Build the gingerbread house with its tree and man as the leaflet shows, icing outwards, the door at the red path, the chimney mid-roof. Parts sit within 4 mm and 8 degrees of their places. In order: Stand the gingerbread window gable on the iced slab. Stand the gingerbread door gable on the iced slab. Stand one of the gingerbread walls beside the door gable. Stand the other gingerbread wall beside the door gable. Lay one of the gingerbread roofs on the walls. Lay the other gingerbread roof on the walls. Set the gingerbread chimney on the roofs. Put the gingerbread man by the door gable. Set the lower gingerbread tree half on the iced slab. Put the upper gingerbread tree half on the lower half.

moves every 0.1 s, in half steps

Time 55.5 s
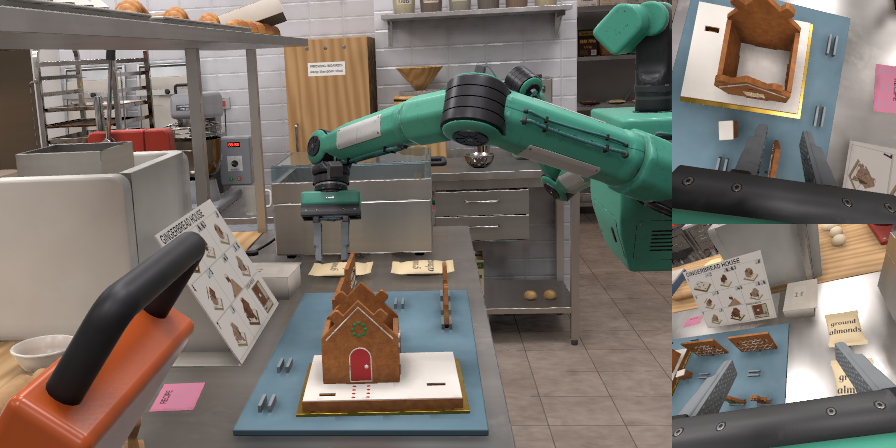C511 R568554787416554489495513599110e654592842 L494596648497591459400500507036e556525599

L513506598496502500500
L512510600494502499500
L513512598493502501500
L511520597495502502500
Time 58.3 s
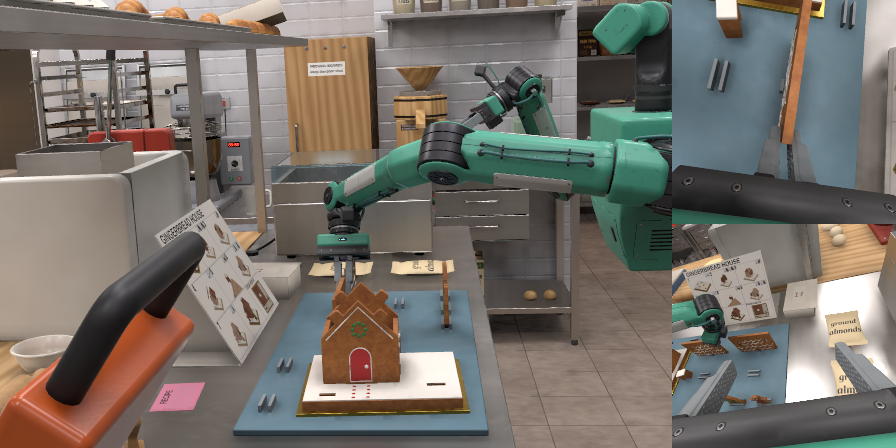C511 R568554787416554489495513599110e654592842 L498627694495587450401500510009e551548647

hold
L503494497
L503488497
L502480496
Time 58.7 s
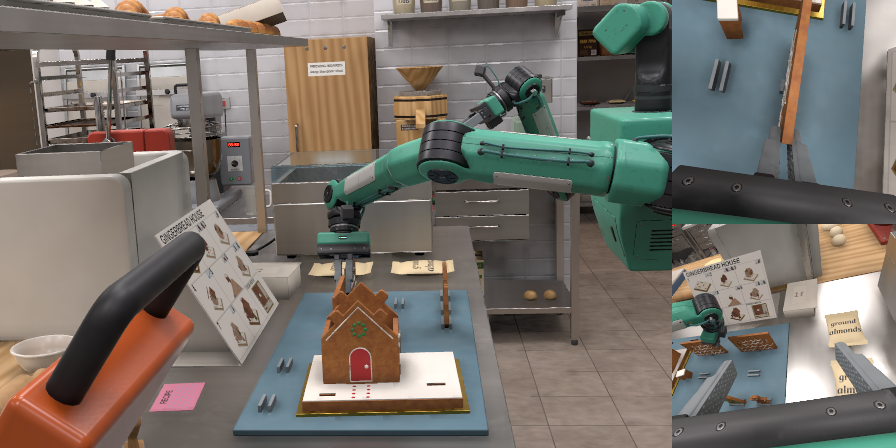C511 R568554787416554489495513599110e654592842 L499625694495587450401500510009e551547647

L501474498
L503470499
L503468497
L503472497
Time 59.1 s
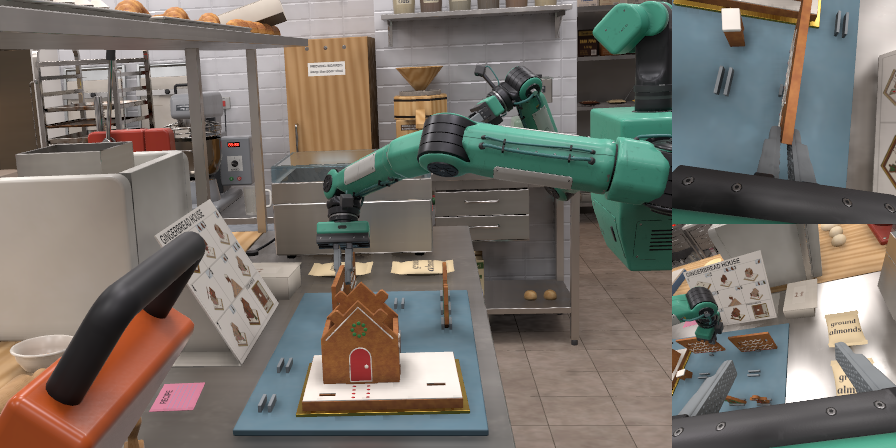C511 R569554787416554489495513599110e654592842 L498619694495587451401500510009e551544646

L503480497
L502488496
hold
hold
hold
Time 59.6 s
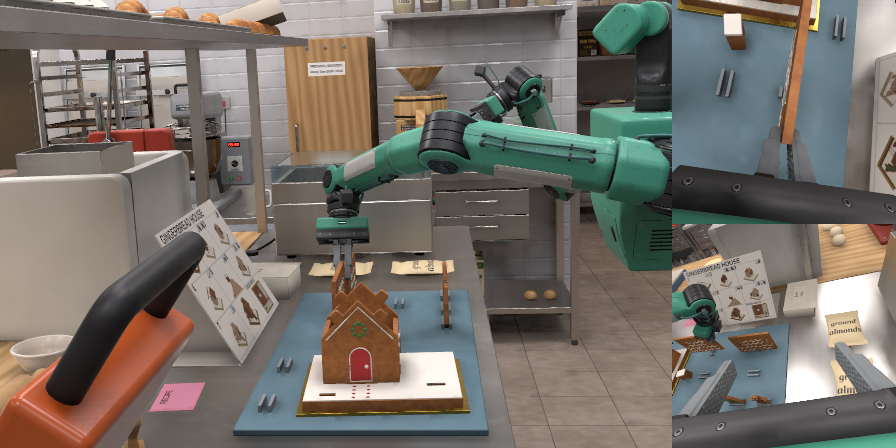C511 R568554787416554489495513599110e654592842 L498618694495587450401500510009e551543646

L502490490498506499500
L501482483499514497500
L499472473498520495500
L498466464496526494500
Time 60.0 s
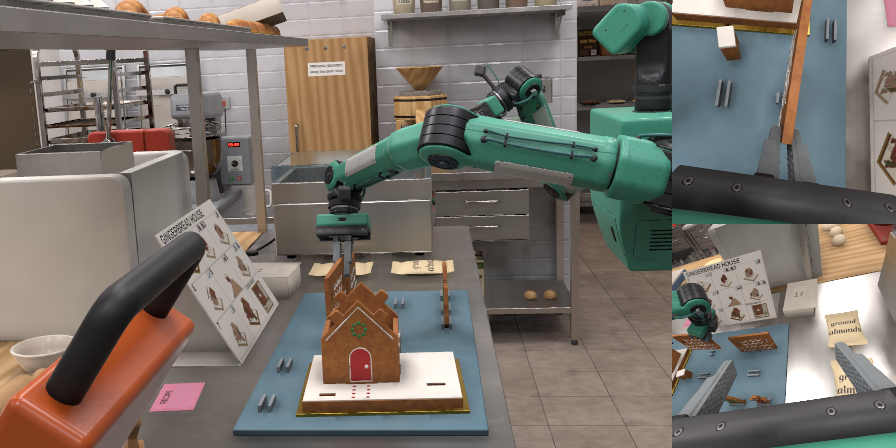C511 R568554787416554489495513599110e654592842 L498614690492587450402503520009e551539642

L498460460496530494500
L497456457495532491500
L497454457495534491500
L497456457494534493500
